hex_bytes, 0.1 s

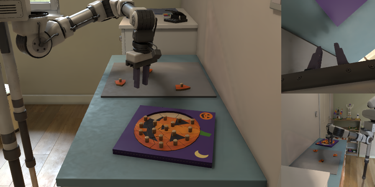R -4 368 988, -5 100 5, -70 0 -71, 32. Base. Camera 1229, 0 38 92, 100 1 0

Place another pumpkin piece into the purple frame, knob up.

6E67BE814819819947B58800800800
